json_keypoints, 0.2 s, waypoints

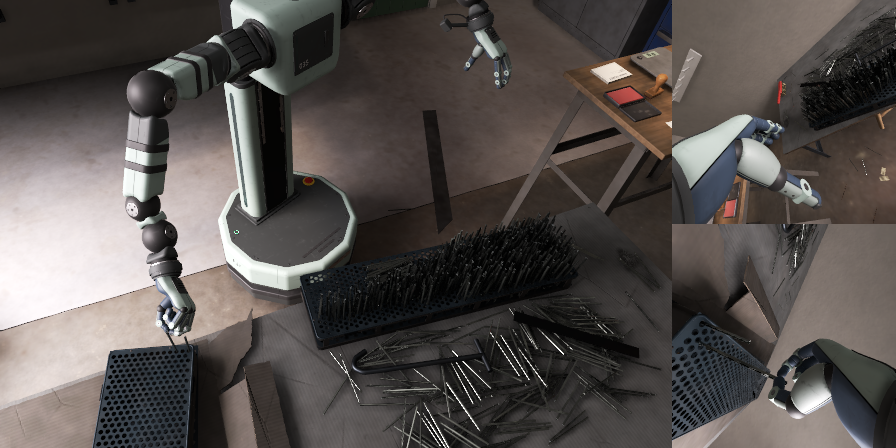R 408 -704 185, 24 -78 -58, 96 29 0, 0, tips 15 32 91, 16 45 92, 6 37 55, -8 35 49. L 504 220 409, 0 0 -100, -100 0 0, 81, tips 13 10 103, 18 -89 104, 3 -89 105, -11 -90 102. Base. Camera 987 -880 1161, -42 49 -76, 73 68 4
{"right": {"points": [379.5, -610.7, 254.3, 398.6, -707.4, 185.1, 417.7, -701.6, 185.2], "thumb": [15.1, 32.0, 90.8], "index": [16.3, 44.5, 92.1], "middle": [5.6, 37.4, 55.5], "ring": [-8.3, 35.0, 49.1]}, "left": {"points": [504.2, 219.9, 529.2, 453.6, 220.0, 409.3, 554.2, 220.0, 409.1], "thumb": [12.6, 10.3, 103.3], "index": [17.7, -89.0, 104.3], "middle": [3.4, -89.5, 105.3], "ring": [-10.6, -90.1, 102.1]}, "base": [0.0, 0.0, 0.000]}

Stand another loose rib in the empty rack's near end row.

{"right": {"points": [378.5, -610.6, 253.8, 398.6, -707.3, 184.9, 417.7, -701.7, 185.5], "thumb": [14.9, 35.9, 88.8], "index": [15.9, 41.8, 89.7], "middle": [5.6, 37.4, 55.4], "ring": [-8.3, 35.0, 49.9]}, "left": {"points": [504.0, 220.9, 529.1, 453.6, 220.9, 409.2, 554.2, 220.9, 409.0]}, "base": [-0.1, -0.2, 0.000]}
